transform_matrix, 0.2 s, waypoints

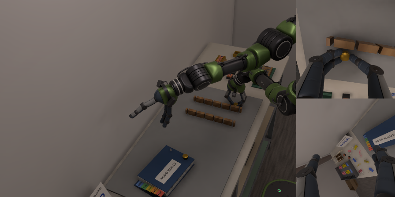R 610 484 385, 47 42 -78, -47 -62 -62, 126, tips 0 -75 145, 12 74 147, -12 74 146. L 453 -119 31, -3 0 -100, 100 6 -3, 15, tips 0 17 144, 12 -16 146, -12 -15 146. Base. Camera 97 1275 1243, 42 -65 -63, -88 -47 -10
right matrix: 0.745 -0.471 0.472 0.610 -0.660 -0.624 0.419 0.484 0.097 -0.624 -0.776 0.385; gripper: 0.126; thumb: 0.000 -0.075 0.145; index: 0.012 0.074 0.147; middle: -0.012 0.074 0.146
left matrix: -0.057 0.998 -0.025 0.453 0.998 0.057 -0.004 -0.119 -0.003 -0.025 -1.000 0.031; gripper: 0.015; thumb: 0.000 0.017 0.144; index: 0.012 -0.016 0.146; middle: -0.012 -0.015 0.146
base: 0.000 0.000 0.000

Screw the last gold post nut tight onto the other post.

right matrix: 0.748 -0.475 0.464 0.610 -0.657 -0.629 0.415 0.483 0.095 -0.615 -0.782 0.387; index: 0.012 0.074 0.146; middle: -0.012 0.074 0.147
left matrix: -0.169 0.985 -0.028 0.458 0.982 0.166 -0.093 -0.125 -0.087 -0.044 -0.995 0.047; gripper: 0.001; thumb: 0.000 0.005 0.139; index: 0.012 -0.004 0.142; middle: -0.012 -0.005 0.142
base: 0.000 0.001 0.000
